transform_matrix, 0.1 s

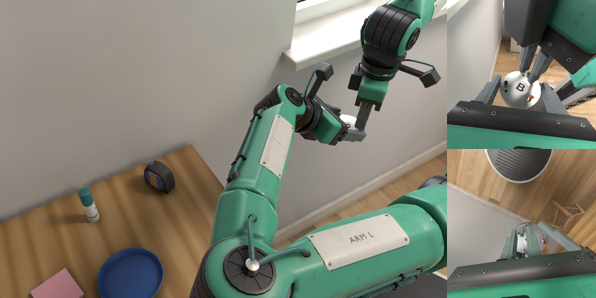R 342 157 1054, 0 0 -100, -54 84 0, 17. L 357 184 1044, -14 -85 -51, -99 16 1, 74. Camera -17 772 1645, 56 -40 -73, -58 -81 0
right matrix: -0.843 -0.538 0.002 0.342 -0.538 0.843 0.004 0.157 -0.004 0.002 -1.000 1.054; gripper: 0.017
left matrix: -0.076 -0.987 -0.139 0.357 -0.507 0.158 -0.848 0.184 0.859 0.006 -0.512 1.044; gripper: 0.074

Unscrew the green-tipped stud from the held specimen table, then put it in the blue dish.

right matrix: -0.993 -0.114 0.002 0.341 -0.114 0.993 0.002 0.157 -0.003 0.001 -1.000 1.054
left matrix: -0.076 -0.987 -0.139 0.357 -0.505 0.158 -0.848 0.184 0.860 0.005 -0.511 1.045; gripper: 0.064
